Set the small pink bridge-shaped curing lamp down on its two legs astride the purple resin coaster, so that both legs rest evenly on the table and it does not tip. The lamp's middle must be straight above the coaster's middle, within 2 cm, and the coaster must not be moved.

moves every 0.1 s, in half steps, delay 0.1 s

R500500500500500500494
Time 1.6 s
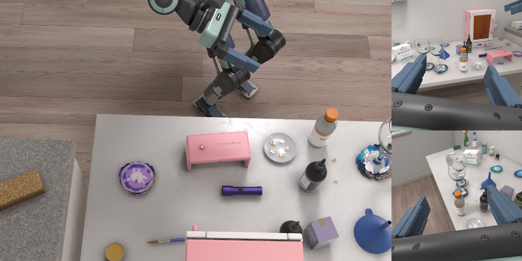C564 R546714409590529468467498406094e501653488 L617727489484507402405524517094e606658579

R500504500501502502500
R500510500504504507492
R500524500509510513500
R497540499514518522493
R497554499520524528500
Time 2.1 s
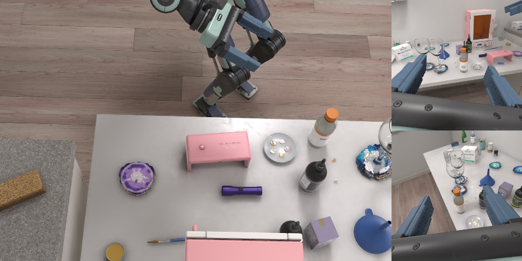C564 R546716409588534466465499406075e501652489 L617727489484507402405524517094e606658579

R498562501524528532494
R498568501526530531500
R496572502526530531494
R496574502528532531500
R495576503527534529494
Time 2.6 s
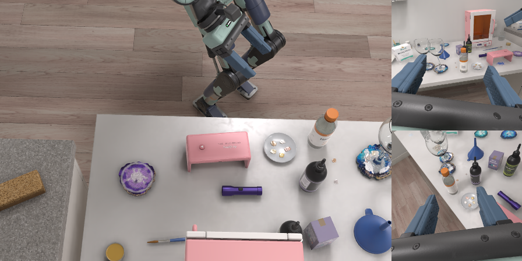C564 R546729409571556459447504415063e503651493 L617727489484507402405524517094e606658579

R496578502528536526500
R496582502527538524493
R496586502526540523500
R498588501525542521494
R497590499520544516500
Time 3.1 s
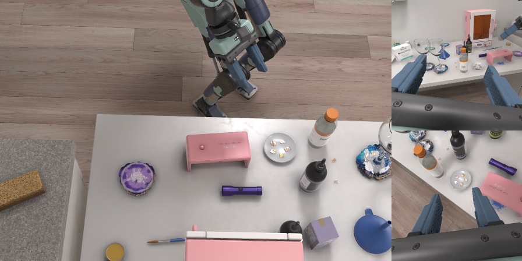C564 R545745410549575456427508432044e505651491 L617727489484507402405524517094e606658579

R496592497518546513494
R497596495513548511500
R498596492507550510494
R498596488502550508500
R498590483495550507500
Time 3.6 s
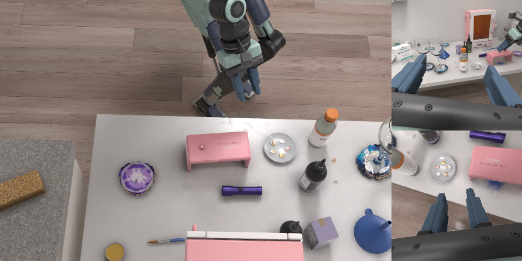C564 R544766409525584452407506463032e503657474 L617727489484507402405524517094e606658579

R499578478489546506500
R498566479488540507500
R498550479488530507500
R498534483491522505500
R498522488493512504500
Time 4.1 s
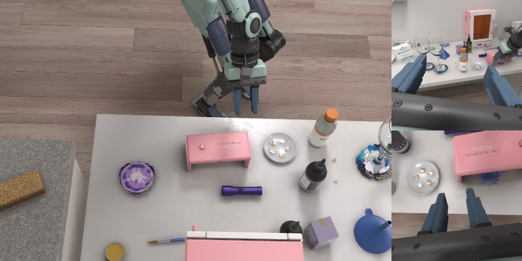C564 R544778405509581442401501486032e503667459 L617727489484507402405524517094e606658579

hold
R499504498498502501500
hold
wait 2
R499508494
R499516485
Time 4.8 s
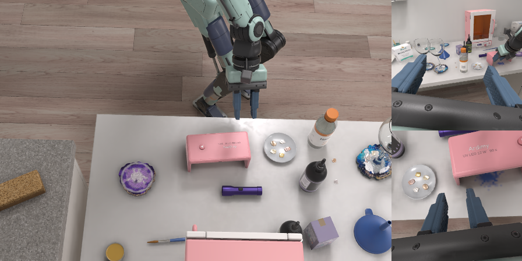C564 R544780404506580440400500490032e503670455 L617727489484507402405524517094e606658579

R499532469
R501546459
R501550456
R503548462e491552457
R503538471
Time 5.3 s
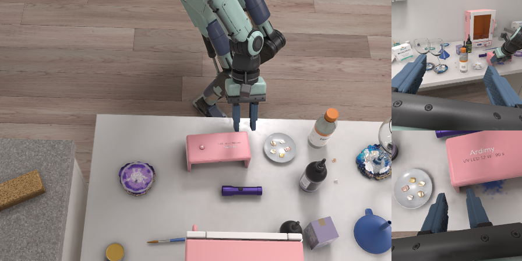C564 R544787397506580440400500490032e503677449 L617727489484507402405524517094e606658579

R502528478499500498500
R501516486
hold
hold
R500502500500500500468
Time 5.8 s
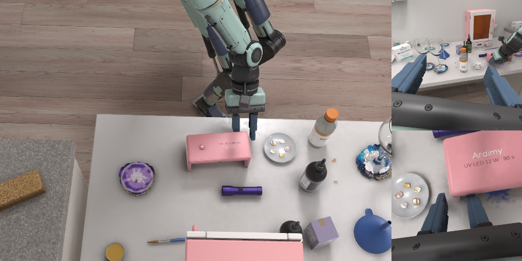C564 R544792394506580440400500491032e502683445 L617727489484507402405524517094e606658579

hold
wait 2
R500500500
R500494500
R498484501
R492468498
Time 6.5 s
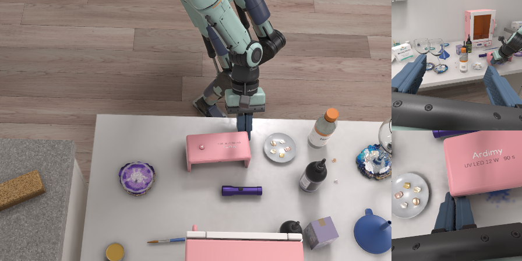C564 R544792394506580440400500491007e502683445 L617727489484507402405524517094e606658579

R484456495
R481458494
R479468495
R486482496
hold
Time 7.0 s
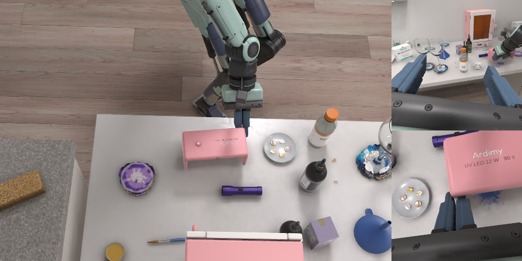C564 R542785393506580440400501491007e501677450 L617727489484507402405524517094e606658579

hold
R497498499
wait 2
R492498498
R484498495
R465496489
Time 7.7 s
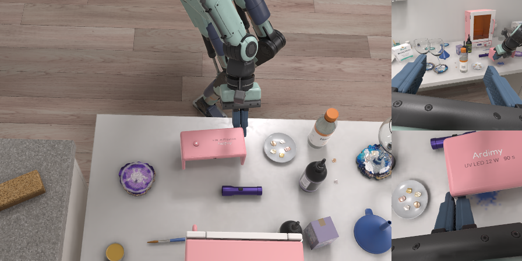C564 R540784393506580440400501490007e501676451 L617727489484507402405524517094e606658579

R446494484499500503500
R424492477
R407492470
R397494469496502502500
R392498467
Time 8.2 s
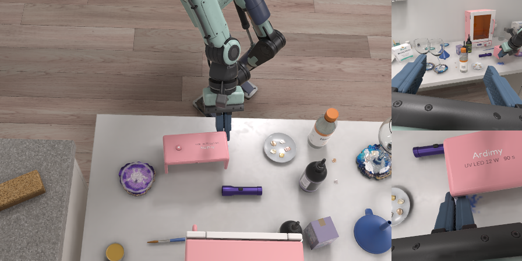C564 R528783389506580440400500490007e497674453 L617727489484507402405524517094e606658579

R390500468
R390502468
R392502467
R394504468
R405514471
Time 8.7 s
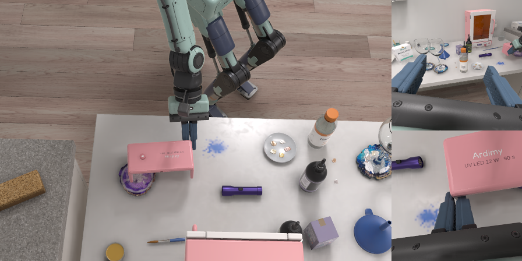C564 R506784382505579439400500491007e489674456 L617727489484507402405524517094e606658579

R420528477
R447536485
R468536492
R486530496
R495522498
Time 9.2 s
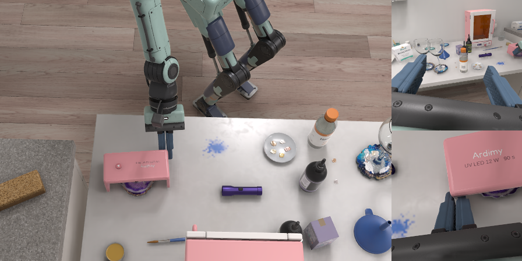C564 R494789379505579439400500491007e480680454 L617727489484507402405524517094e606658579

R497514499
R500508500500500500513
hold
hold
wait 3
R501494506
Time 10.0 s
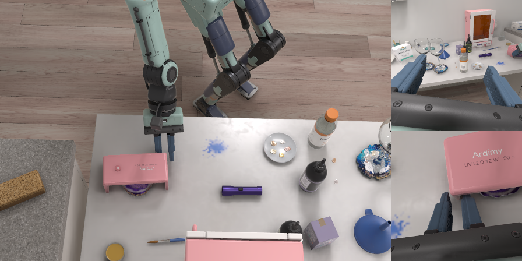C564 R493792378505579439400500491020e478682453 L617727489484507402405524517094e606658579

R500486513
R498468526
R497452540
R495430550
R495414555500500500540
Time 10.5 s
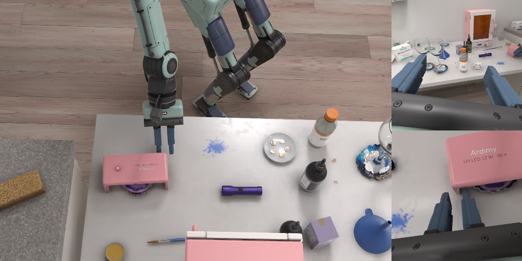C564 R493786383505579439400500491020e478678456 L617727489484507402405524517094e606658579

R495410550500498500540
R497418540500498500540
R497440529501498502534
R499460519
R499478512
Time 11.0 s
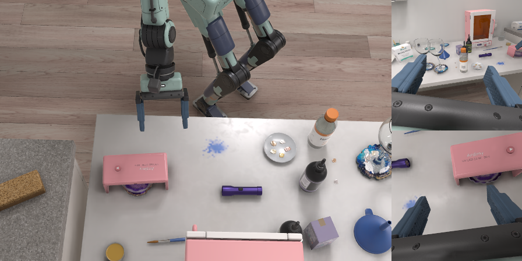C564 R492771391505579439400499491094e484665470 L617727489484507402405524517094e606658579

hold
hold
hold
hold
hold
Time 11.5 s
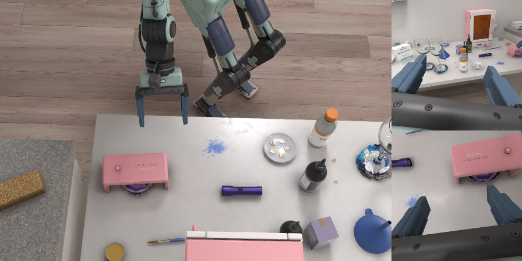C564 R492769392505579439400499490094e485662473 L617727489484507402405524517094e606658579

hold
hold
hold
hold
hold
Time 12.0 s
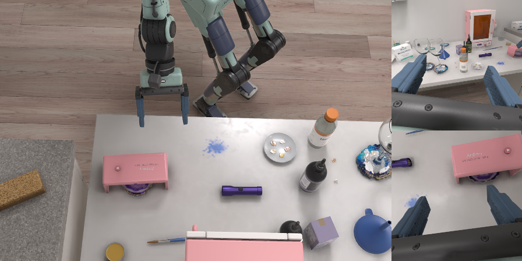C564 R492769392505579439400499490094e485662473 L617727489484507402405524517094e606658579

done
